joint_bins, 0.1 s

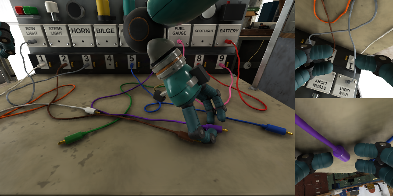R joints 116 28 -112 91 106 -94 115, 401 -140 7, -23 -63 -75, 85 -51 16, 25, tips 0 -21 129, 12 20 130, -12 21 131. L joints 120 104 -114 135 43 -48 11, 503 336 130, 67 0 -74, -26 93 -24, 26, tips 0 22 130, 12 -21 130, -12 -21 130. Torso joints 415. Base. Head 0 29. Camera 191 0 192, 88 0 -48, 0 -100 0

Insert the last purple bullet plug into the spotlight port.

128 128 128 128 128 128 128 32 128 129 128 128 128 128 128 127 128 128 128 128 128 128 128 128 52 128 128 128 128 128 128 128 128 128 128 128 128 128 128 128
